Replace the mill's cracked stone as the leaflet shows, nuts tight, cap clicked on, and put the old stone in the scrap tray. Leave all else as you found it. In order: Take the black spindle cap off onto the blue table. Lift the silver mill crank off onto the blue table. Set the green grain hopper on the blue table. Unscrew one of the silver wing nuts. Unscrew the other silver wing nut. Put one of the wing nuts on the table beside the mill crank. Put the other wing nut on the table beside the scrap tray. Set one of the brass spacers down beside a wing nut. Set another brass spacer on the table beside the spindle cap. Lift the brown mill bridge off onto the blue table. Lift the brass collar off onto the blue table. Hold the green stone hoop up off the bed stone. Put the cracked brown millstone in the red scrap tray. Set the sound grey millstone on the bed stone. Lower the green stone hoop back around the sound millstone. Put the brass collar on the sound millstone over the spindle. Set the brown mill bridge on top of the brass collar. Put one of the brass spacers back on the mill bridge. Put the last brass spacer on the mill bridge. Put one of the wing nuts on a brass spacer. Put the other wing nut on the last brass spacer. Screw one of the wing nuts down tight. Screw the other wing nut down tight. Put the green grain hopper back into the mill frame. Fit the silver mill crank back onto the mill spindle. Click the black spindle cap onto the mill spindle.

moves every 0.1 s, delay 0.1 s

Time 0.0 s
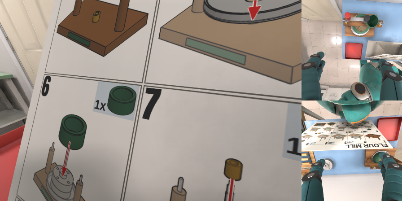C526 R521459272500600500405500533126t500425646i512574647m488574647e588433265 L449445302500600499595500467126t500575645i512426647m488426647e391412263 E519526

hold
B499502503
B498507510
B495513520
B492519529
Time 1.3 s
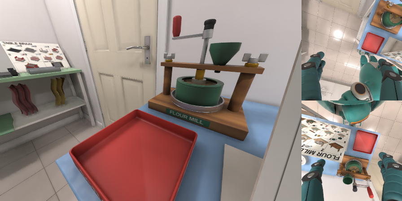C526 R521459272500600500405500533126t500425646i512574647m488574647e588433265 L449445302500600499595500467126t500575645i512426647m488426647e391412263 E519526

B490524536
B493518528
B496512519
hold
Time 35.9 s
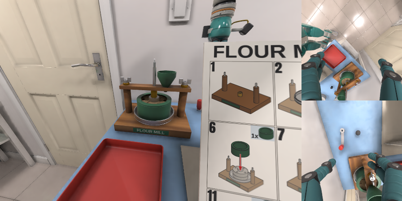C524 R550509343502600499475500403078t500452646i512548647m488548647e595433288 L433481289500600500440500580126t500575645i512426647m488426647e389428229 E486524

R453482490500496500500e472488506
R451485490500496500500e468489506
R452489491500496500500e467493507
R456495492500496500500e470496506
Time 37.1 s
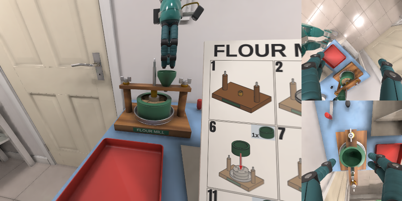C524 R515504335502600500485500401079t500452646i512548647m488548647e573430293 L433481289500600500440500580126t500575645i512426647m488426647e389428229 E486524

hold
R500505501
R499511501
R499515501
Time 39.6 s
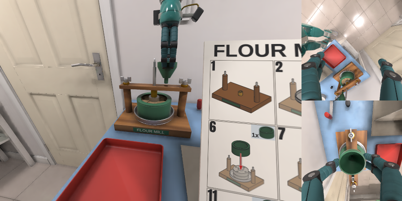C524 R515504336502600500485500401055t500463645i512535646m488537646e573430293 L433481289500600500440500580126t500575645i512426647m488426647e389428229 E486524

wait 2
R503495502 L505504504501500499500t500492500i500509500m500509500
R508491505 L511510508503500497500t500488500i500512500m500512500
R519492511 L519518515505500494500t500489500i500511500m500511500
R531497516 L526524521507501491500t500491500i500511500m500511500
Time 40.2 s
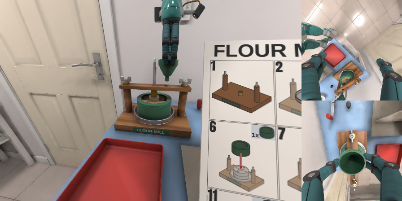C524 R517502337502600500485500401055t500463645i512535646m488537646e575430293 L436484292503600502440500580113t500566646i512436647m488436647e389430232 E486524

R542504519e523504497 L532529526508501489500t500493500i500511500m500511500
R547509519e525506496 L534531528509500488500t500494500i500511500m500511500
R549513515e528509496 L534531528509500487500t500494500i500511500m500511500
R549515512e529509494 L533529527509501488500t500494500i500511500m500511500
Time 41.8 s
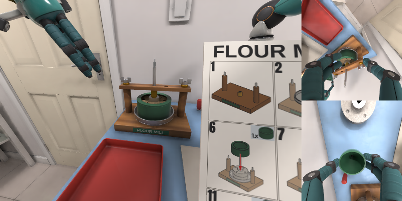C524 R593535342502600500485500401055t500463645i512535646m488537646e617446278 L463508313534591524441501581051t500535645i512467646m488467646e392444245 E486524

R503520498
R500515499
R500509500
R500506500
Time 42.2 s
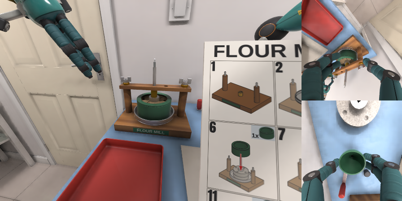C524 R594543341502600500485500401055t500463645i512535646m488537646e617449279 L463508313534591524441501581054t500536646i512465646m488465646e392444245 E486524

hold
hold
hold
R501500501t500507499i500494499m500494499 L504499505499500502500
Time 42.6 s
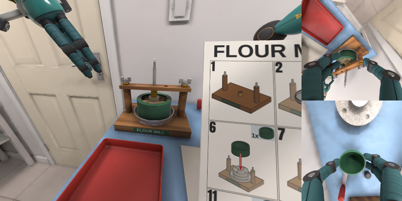C524 R594544341502600500485500401055t500463645i512535646m488537646e617449280 L463508313534591524441501581055t500536646i512465646m488465646e392444245 E486524

Rt500499500i500499500m500499500 L509498511497500504500
R501500500t500499500i500502500m500502500 L517497521494500508500
R501499500t500498500i500503500m500503500 L523496528492500511500
Rt500497500i500504500m500504500 L528496533491500512500
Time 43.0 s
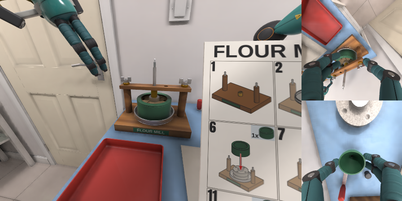C524 R595544341502600500485500401059t500461646i512537646m488538646e617449280 L468507320526595518441501581055t500536646i512465646m488465646e405443256 E486524

Rt500493500i500507500m500506500 L528497534491500513500
R500495500t500494500m500504500 L526501531492500513500
R500488500 L522505527493500511500
R497481500t500499500m500501500 L516508521495500509500
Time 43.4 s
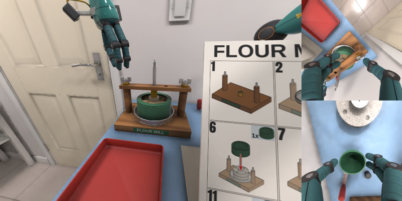C524 R595542341502600500485500401070t500455646i512543646m488543646e617448279 L478507333509600505442501581055t500536646i512465646m488465646e434446269 E486524

R493476499 L510510513497499506500
R482472497 L504509506498499504500
R468471494t500501500i500499500m500499500e493484500 L500507503
R457474492t500505500i500495500m500495500 L500504501500500501500
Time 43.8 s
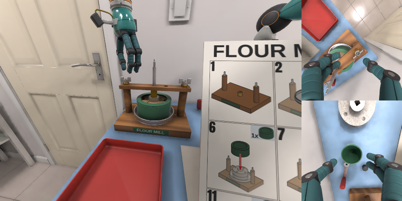C524 R589531340502600500485501401071t500455646i512544646m488543646e617443277 L482510337501600499441501581055t500536646i512465646m488465646e446451272 E486524

R452477492 L499502501500500501500
R451480491t500505500i500495500m500495500 L500500500
R450482491t500505500i500495500m500496500
R450484491i500497500
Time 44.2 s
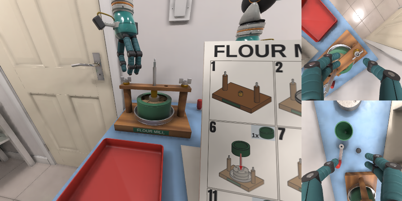C524 R569522336502600500485501401061t500460646i512539646m488539646e610438281 L482511337500600499441500581055t500536646i512465646m488465646e447451272 E486524

R449484491i500498500m500498500e474487512
R449485491t500505499i500496500m500496500e471486512
R449485491t500501500i500499500m500499500e470488512
R452488491t500499500e471493512
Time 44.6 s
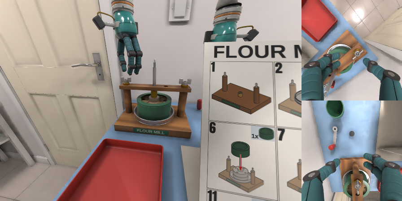C524 R547515333502600500485501401053t500465645i512535646m488535647e598433286 L482511338500600499441500581055t500536646i512465646m488465646e447451272 E486524

R457488493e473492509
R467491495t500499500e478493506
R478495496
R486495498500500501500
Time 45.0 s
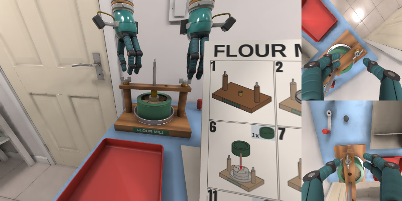C524 R531511330503600500485500401055t500463645i512535646m488535647e588430290 L482511337500600499441500581055t500536646i512465646m488465646e447451272 E486524

R492498498
R496500499
hold
hold
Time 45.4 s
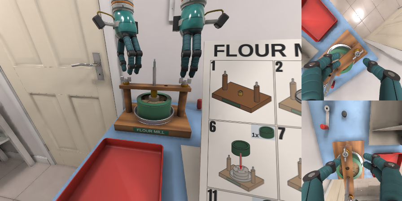C524 R527510329502600500485500401055t500463645i512535646m488535647e587430290 L482511338500600499441500581055t500536646i512465646m488465646e447450272 E486524

R500501500 L500501500
R500506500 L500508501
R500511501 L500515501
R500513501499500500500 L500516501
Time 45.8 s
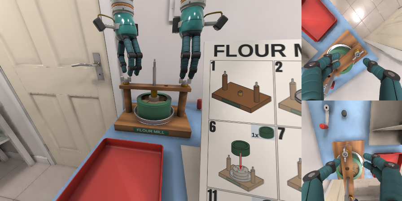C524 R527512329502600500485500401055t500463645i512535646m488535647e586431291 L482514338500600499441500581055t500536646i512465646m488465646e447452272 E486524

R500512501 L500513501
R500509500 L500509500
R499506499 L499506499
R494503494 L494503494
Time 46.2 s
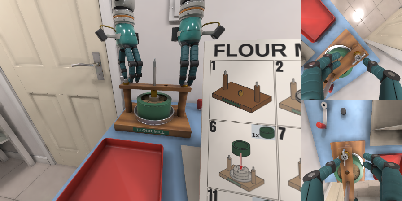C524 R527516329502600499485499401055t500463645i512535646m488535647e586433292 L482518338500600499441500581055t500536646i512465646m488465646e446454273 E486524

R490501488 L490501488
R492499483 L492499483
R498499480 L499499480
R507500481 L509500481
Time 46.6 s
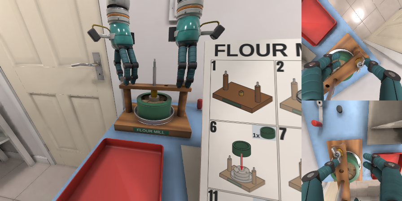C524 R525516323502600500485500401058t500460646i512535646m488535647e586431291 L480518331500600500441500581057t500539646i512465646m488465646e437450271 E486524

R514500485t500505500 L516500486
R521501493 L520500496499501499500
R522501502t500504500 L521500504t500496499
R518501511e509500496 L519500513t500496499
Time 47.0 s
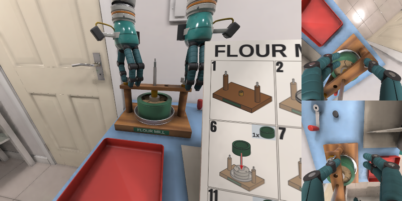C524 R531516320502600500486500401053t500465645i512535646m488536647e592431289 L486518329500600499441501581055t500537646i512465646m488465646e440450272 E486524

R512500518 L511500520
R502500521t500498500 L500501521
R494501519t500496500 L490501518t500502500
R486501514t500495500 L483500512t500504501
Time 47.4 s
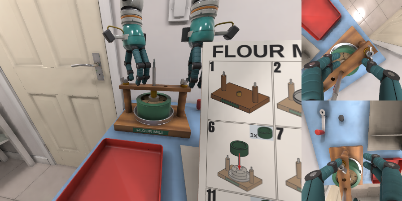C524 R533516327502600499485499401051t500467645i512535646m488536647e590432290 L487519336500600499442501581051t500532644i512465646m488465646e449455273 E486524

R481500507t500495500 L480500505t500505501
R480499498t500495500 L480501496t500506501
R482499490 L483501488t500505501
R488499483 L491500481
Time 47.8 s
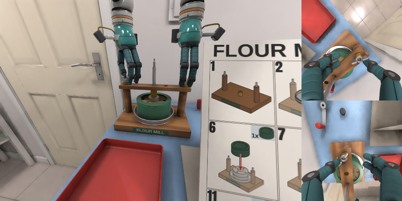C524 R526516327502600499485499401058t500460645i512535646m488536647e585433291 L480519335500600499442501582056t500538646i512465646m488465646e441453272 E486524

R496499480t500501500 L499499479e481485494
R505500481t500503500 L509500482e493488496
R513500484t500505500 L517499487t500497500e503495499
R519501491t500507500 L521500496
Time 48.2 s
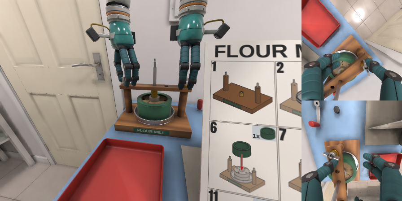C524 R526516320501600500486500401059t500459645i512535646m488536647e588431289 L482519329500600499442501581060t500542646i512465646m488465646e437449270 E486524

R524501500t500506500 L522500505500500500500t500495499
R521501509t500504500 L520500515t500496499
R516502517 L512501521t500498499
R506502521t500499501 L499501521
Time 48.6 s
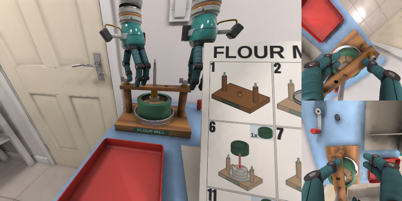C524 R533516323502600499485500401051t500467645i512535646m488536647e593432288 L489519333500600499441501581053t500534645i512465646m488465646e446452272 E486524

R495501520t500497501 L489501518
R486500515t500496501 L482500511t500503501
R482500509t500495500 L479500504t500504501
R481500501t500495500 L480500495t500505501
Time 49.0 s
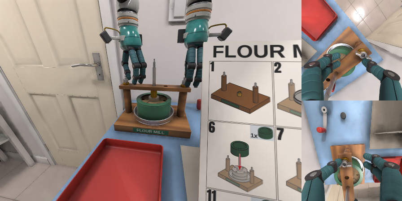C524 R530517329502600499485499401053t500465646i512535646m488536647e587434291 L483519338500600499442501581053t500534645i512465646m488465646e447454273 E486524

R481500492e487495502 L484500487t500504501
R486499484t500498500 L492500481
R494499480t500501500 L501499479
R503500480 L511499482
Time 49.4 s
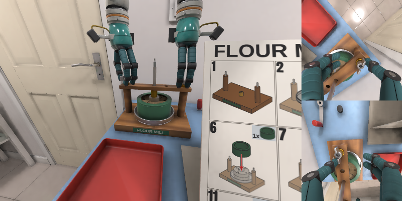C524 R524516324502600499485500401060t500458646i512535646m488536647e585431291 L480519331500600499442500581059t500540646i512465646m488465646e437450271 E486524

R511500483t500505500 L518500488t500497500
R518500489 L521500497
R524501497t500506499 L522500506t500495499
R521501507 L519500516t500496499
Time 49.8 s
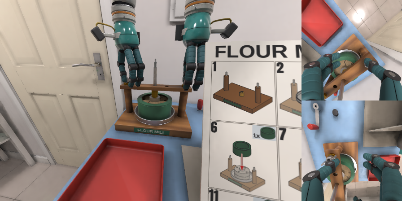C524 R530516320502600500486500401055t500464646i512535646m488536647e592431289 L486519329500600499441501580055t500537646i512465646m488465646e441450272 E486524

R517502516 L511501521
R508502521 L498501521
R498501520t500497501 L488501518t500502500
R489500516t500496501 L481500510t500503500
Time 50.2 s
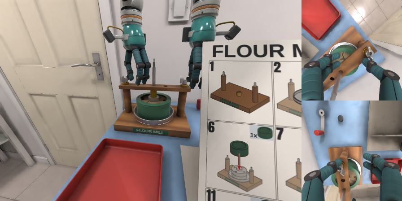C524 R533517326502600499485499401051t500467645i512535646m488536647e591433289 L487519337500600499442501581051t500533645i512465646m488465646e449455273 E486524

R484500511t500495501 L479500502t500504501
R480500503 L481500494t500505501
R480500494t500496500 L485500486
R485499486e491492499 L493500480
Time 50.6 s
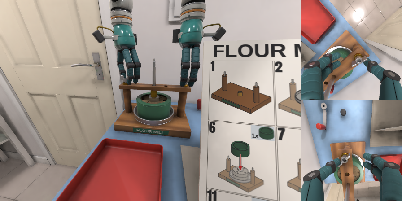C524 R526517328502600499485499401057t500461646i512535646m488536647e585433292 L480519335500600499442501581057t500538646i512465646m488465646e441452272 E486524

R492499481e498491496 L502500479
R502499480t500503500 L512500483
R509500482t500505500 L519500490t500497499
R517501488t500506500 L521500498t500496499
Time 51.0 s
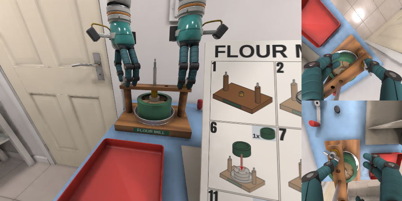C524 R525516321501600500486500401059t500459646i512535646m488536647e587430290 L483519329499600499441500581060t500541646i512465646m488465646e438449271 E486524

R523501495t500506500 L522500507t500495499
R522501506t500505499 L519499517t500496500
R519502514 L510500522
R511502519 L497502521t500501501
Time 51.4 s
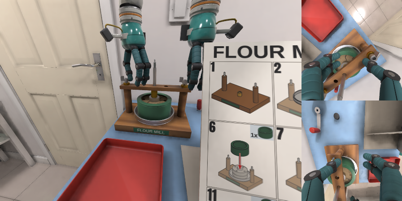C524 R533516322501600499486500401051t500467645i512535646m488536647e592431288 L489518333500600499441501581051t500533645i512465646m488465646e447453272 E486524

R501501521t500497501 L487501516t500503501
R491500518t500496501 L481500509t500504501
R485500513t500495501 L479500502t500505500
R481500505t500495501 L481501493t500505500
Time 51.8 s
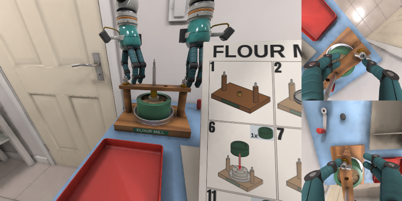C524 R531517329502600499485499401052t500466645i512535646m488536647e588433291 L483519337500600499442501581053t500535646i512465646m488465646e446454273 E486524

R480500496 L486500485
R483500487t500497500 L495500480
R490500482 L504500479
R500500481t500502499 L513500484t500499500
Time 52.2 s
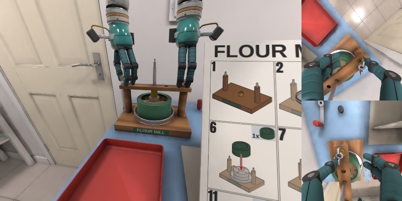C524 R524517325502600499485500401058t500460646i512535646m488536647e585432291 L480519330500600499442501581057t500539645i512465646m488465646e436450271 E486524

R508500483t500502500 L518499492t500498500
R515500488t500502500e514494492 L520500501
R518500494 L518500508
R515500499t500501500 L512501511
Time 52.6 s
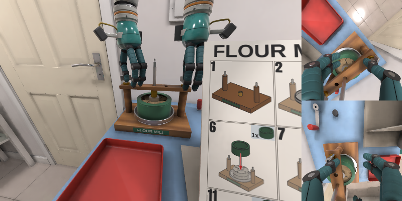C524 R529516320502600499485500401056t500463646i512535646m488536647e590430289 L487519330500600499442501581055t500536645i512465646m488465646e442450272 E486524

R511500503 L506500509
L501500505
L500500502
R500500500
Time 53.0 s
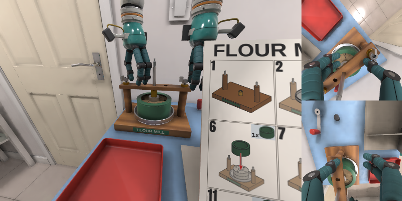C524 R532516320502600499485500401055t500463646i512535646m488536647e592430288 L489518332500600499442501581055t500536645i512465646m488465646e446452272 E486524

hold
R500499500 L500500500
R499495499 L500496499
R498491499t500504500i500496500m500496500 L500491497t500496500i500504500m500504500
R498487499t500505500i500495500m500495500 L500486497t500495500i500505500m500505500
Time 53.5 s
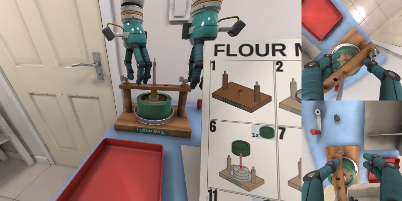C524 R532514320502600499485500401054t500464646i512535646m488535647e592429287 L489517332500600499442501581054t500536645i512465646m488465646e445451272 E486524

R498486499t500505500m500495500 L500485498t500495500m500505500
R499489500t500505500i500495500m500495500 L499489500t500495500i500505500m500505500
R499494503t500505500i500495500m500495500 L497495501t500495500i500505500m500505500
R499498511t500505500i500495500m500495500 L491499506i500505500m500505500
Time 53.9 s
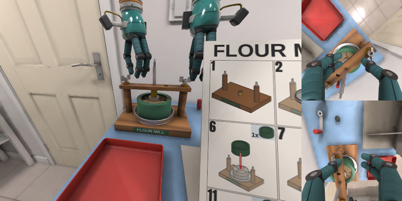C524 R531510320502600499485500401042t500470646i512529647m488529647e592428286 L489512332500600499442501581042t500530646i512471647m488471647e445448272 E486524

R498500518t500504499 L486499512t500491498i500506499m500506499
R498501523t500502500 L482501516t500499500i500502500m500502500
R499501524 L482501516
R499501520 L485500513
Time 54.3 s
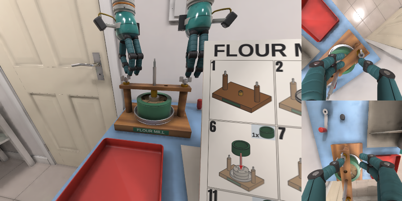C524 R531510329502600499485499401035t500473645i512526646m488526647e589430289 L482512337500600499442501581034t500526645i512475646m488475646e446451272 E486524

R500501515 L489500510
R500500510 L493501507
R500500506 L496501504
R500500503 L497500502
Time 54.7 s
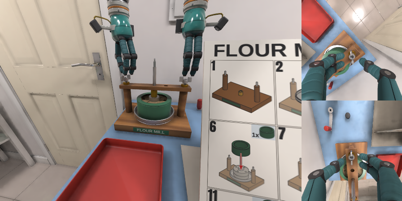C524 R530510334502600499485499401035t500473646i512526646m488526647e587432291 L478512341500600499442501581035t500527645i512474646m488475646e448453273 E486524

hold
L500500500
hold
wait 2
R500505500501500500500 L500500500500498500500
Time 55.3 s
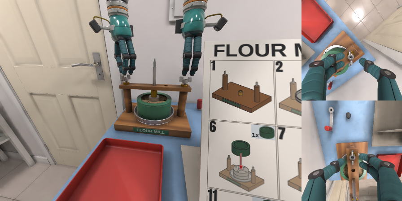C524 R530510334502600499485499401035t500473646i512526646m488526647e587432291 L478512341500600499442501581035t500527645i512474646m488475646e448453273 E486524

R500510499 L500501500500495500500
R500514499 L500502500500493500500
R500513500 L500502500500492500500
R500510500e497501501 L500502500500492500500
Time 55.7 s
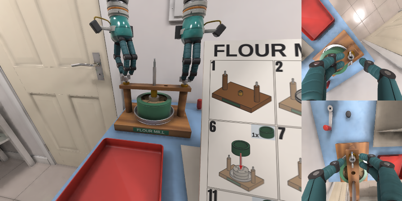C524 R530515334502600500485500401035t500473646i512526646m488526647e587434292 L478513341500600499434501576035t500527645i512474646m488475646e448453273 E486524

R500507500 L500502500500492500500
L500503500500493500500
L500507499499494500500
R500500500 L500509500
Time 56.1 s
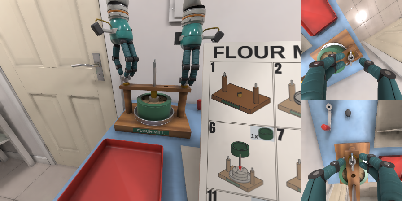C524 R530517334502600500485500401035t500473646i512526646m488526647e586434292 L478515341500600499427501568035t500527645i512474646m488475646e449455273 E486524

Rt500504500i500496500m500496500 L500512500500499500500t500496500i500504500m500504500
Rt500505500i500495500m500495500 L500511500t500495500i500505500m500505500
Rt500505500m500495500 L500507500t500495500
Rt500505500i500495500m500495500 Lt500495500i500505500m500505500
